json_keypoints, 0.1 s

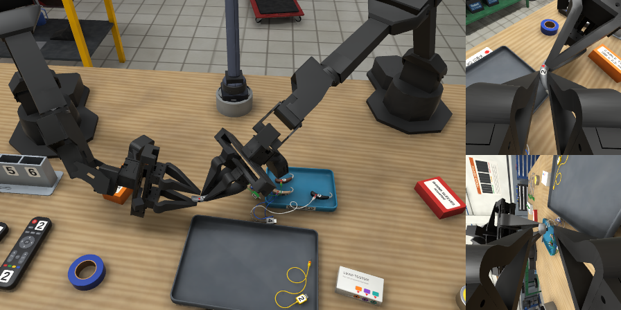R 391 -111 102, 19 94 -27, 9 -30 -95, 26. L 393 -81 102, 31 -73 -62, -91 -42 5, 9. Camera 826 -71 633, -71 6 -71, 9 100 -1
{"right": {"points": [367.9, -224.2, 134.8, 388.9, -104.2, 124.0, 393.2, -118.0, 79.8]}, "left": {"points": [355.9, 5.7, 176.3, 379.4, -87.6, 103.2, 405.6, -75.4, 101.7]}}

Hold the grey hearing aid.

{"right": {"points": [368.3, -223.8, 135.0, 389.3, -103.9, 124.2, 393.6, -117.6, 80.1]}, "left": {"points": [355.9, 5.7, 176.3, 381.5, -86.7, 103.1, 403.4, -76.5, 101.8]}}
